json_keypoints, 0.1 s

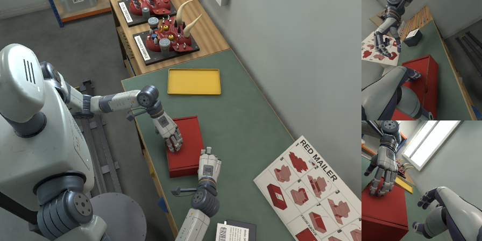R 518 -99 150, 29 46 -84, 41 73 55, 37, tips 15 21 124, 24 72 125, 6 74 125, -10 40 66, -21 39 60. L 416 75 84, 2 -5 -100, -30 95 -5, 96, tips 15 12 123, 21 -105 125, 3 -109 124, -12 -107 122, -28 -105 102. Camera 254 -497 1181, 20 50 -84, 93 -37 0
{"right": {"points": [483.3, -154.9, 250.1, 506.7, -119.7, 134.3, 530.1, -78.6, 165.3], "thumb": [15.0, 21.2, 124.3], "index": [23.7, 72.0, 125.3], "middle": [6.3, 73.6, 125.0], "ring": [-9.9, 40.1, 66.1], "little": [-21.3, 38.8, 59.6]}, "left": {"points": [413.3, 80.4, 203.7, 398.8, 130.1, 80.9, 433.7, 19.7, 86.8], "thumb": [14.6, 11.8, 123.1], "index": [21.3, -104.5, 124.6], "middle": [3.0, -108.8, 123.9], "ring": [-12.3, -106.7, 121.7], "little": [-28.3, -104.8, 102.0]}}

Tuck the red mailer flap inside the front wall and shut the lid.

{"right": {"points": [452.8, -188.5, 248.8, 489.6, -147.1, 139.7, 512.9, -117.3, 169.5], "thumb": [15.0, 25.5, 124.5], "index": [23.7, 67.2, 125.4], "middle": [6.3, 69.6, 125.0], "ring": [-9.9, 41.1, 66.1], "little": [-21.2, 39.7, 59.8]}, "left": {"points": [414.7, 79.8, 216.7, 398.7, 131.4, 94.9, 433.3, 20.7, 98.7], "thumb": [14.6, 9.8, 124.1], "index": [21.3, -101.5, 125.6], "middle": [5.0, -100.8, 125.9], "ring": [-12.3, -104.7, 121.7], "little": [-28.3, -102.8, 103.0]}}
